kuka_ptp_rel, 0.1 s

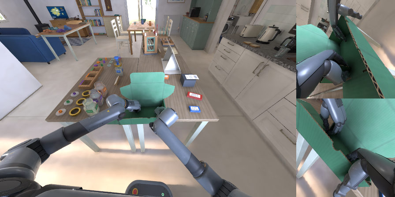R joints 9 15 -41 112 -8 -77 28, 509 -47 843, 8 -11 -99, 95 30 4, 96, tips 17 -13 122, 29 106 123, 6 107 125, -18 105 121. L joints 24 51 -45 111 46 -45 -21, 572 131 840, 35 10 -93, -37 93 -4, 0, tips 18 -41 121, 24 -56 122, 6 -54 123, -13 -53 121. Torso joints 664. Base. Head 4 45. Camera 126 3 1421, 70 5 -71, 7 -100 0

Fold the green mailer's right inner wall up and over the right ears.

R: PTP_REL {A1 1.42, A2 0.14, A3 1.68, A4 1.67, A5 3.23, A6 -1.91, A7 -2.39}
R: SET_thumb({thumb_x -0.1, thumb_y 1.5, thumb_z 0.5})
R: SET_index({index_x -0.1, index_y -1.0, index_z 0.4})
R: SET_middle({middle_x 0.0, middle_y -1.1, middle_z 0.0})
R: SET_ring({ring_x 0.1, ring_y -1.0, ring_z -0.1})
L: PTP_REL {A1 0.04, A2 0.12, A3 0.11, A4 0.42, A5 -0.11, A6 -0.32, A7 0.28}
